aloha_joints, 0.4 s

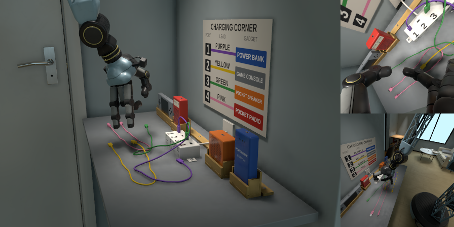R joints -46 51 8 107 -137 15 -61, 552 603 137, 40 37 -84, -31 -81 -50, 25, tips 0 -25 158, 30 125 157, 0 23 160, -30 125 157. Torso joints 633. Camera 773 -483 393, -11 96 -27, 99 11 -2
[-0.806, 0.886, 0.144, 1.868, -2.384, 0.257, -1.072, 0.16, 0.000, -0.025, 0.158, 0.030, 0.125, 0.157, 0.000, 0.023, 0.160, -0.030, 0.125, 0.157, 0.633]

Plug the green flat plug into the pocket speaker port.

[-0.819, 0.915, 0.133, 1.745, -2.205, 0.052, -0.978, 0.16, 0.000, -0.025, 0.158, 0.030, 0.125, 0.157, 0.000, 0.023, 0.160, -0.030, 0.125, 0.157, 0.633]
